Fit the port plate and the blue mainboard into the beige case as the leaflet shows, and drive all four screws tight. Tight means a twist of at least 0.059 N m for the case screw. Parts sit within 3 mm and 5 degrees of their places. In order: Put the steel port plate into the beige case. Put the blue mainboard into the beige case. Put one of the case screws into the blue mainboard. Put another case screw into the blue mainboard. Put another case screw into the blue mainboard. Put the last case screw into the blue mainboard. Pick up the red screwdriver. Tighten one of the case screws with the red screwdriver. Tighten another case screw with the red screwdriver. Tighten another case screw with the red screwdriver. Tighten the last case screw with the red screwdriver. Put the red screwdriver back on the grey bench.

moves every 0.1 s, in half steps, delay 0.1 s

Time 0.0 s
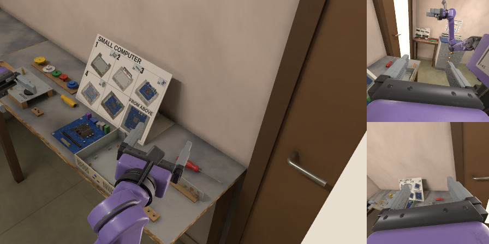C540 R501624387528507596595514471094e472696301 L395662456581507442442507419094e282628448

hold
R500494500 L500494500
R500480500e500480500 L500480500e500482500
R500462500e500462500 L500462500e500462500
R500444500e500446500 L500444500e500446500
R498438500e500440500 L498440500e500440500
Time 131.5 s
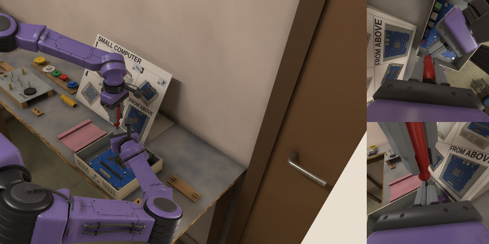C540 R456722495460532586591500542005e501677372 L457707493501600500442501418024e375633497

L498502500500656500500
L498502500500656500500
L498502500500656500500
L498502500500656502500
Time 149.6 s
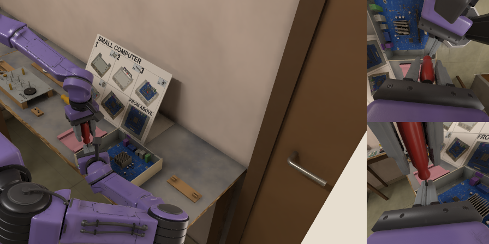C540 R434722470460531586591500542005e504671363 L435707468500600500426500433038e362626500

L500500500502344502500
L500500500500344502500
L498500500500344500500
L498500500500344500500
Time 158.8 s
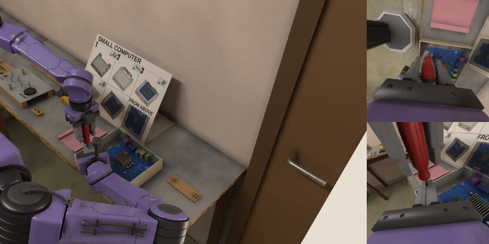C540 R434722470460531586591500542004e504671363 L435708468500600500567500575038e361634503

hold
L500500500500500500474
hold
hold
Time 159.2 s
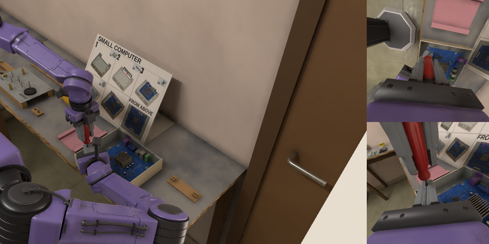C540 R434722470460531586591500542005e504671363 L435708468500600500566500575024e361634503

hold
L498500498500508500500
L498500498500546500500
L498500498500592500500
L498500500498630500500
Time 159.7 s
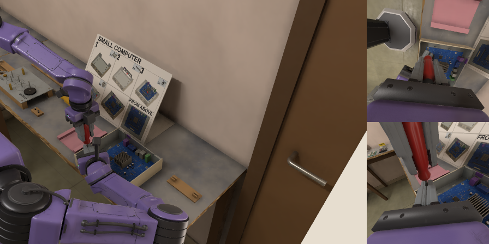C540 R434722470460531586591500542005e504671363 L435708468500600501573499568024e361633502

L498502500498648502500
L498502498498654502500
L498502498498656502500
L498502498498656502500
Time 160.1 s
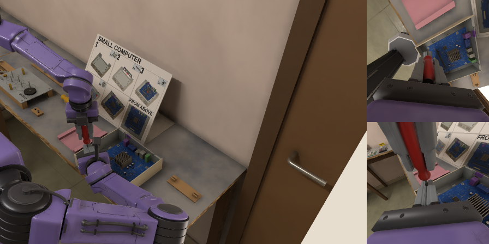C540 R434722470460531586591500542005e504671363 L435708468501600501600499497024e361631502

L498502498498656502500
L498502498498656502500
L496502498498656502500
L496502498498656502500
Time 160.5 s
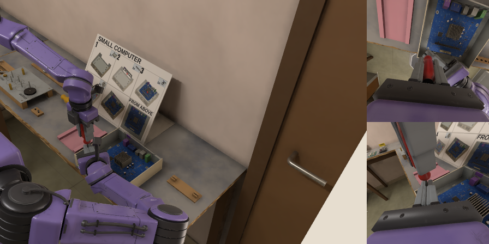C540 R434722470460531587591500542005e504671363 L435708468501600501565500424024e362628501

L496502498498656502500
L496502498500656502500
L496502500500656502500
L496502500500656502500
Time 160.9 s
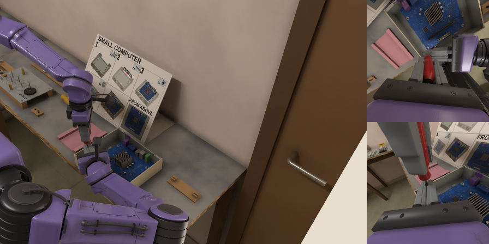C540 R434722470461531586591500542005e504671363 L435708468501600500488501401024e362627500

L496502500500656504500
L498502500500656504500
L498502500500656502500
L498502500500656502500
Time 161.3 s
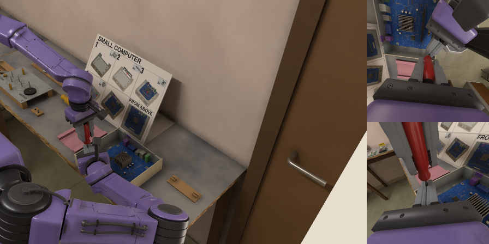C540 R434722470461531586591500542005e504671363 L435708468501600500418501443024e362625500

L496502500500656502500
L496502500500656502500
L498502500500656502500
L498502500500656502500
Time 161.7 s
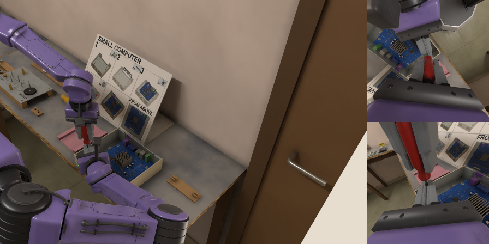C540 R434722470461531586591499542005e504671363 L435708468501600500402501522024e362624499

L498502500500656502500
L498502500500654502500
L498502500500644500500
L498502500500606500500
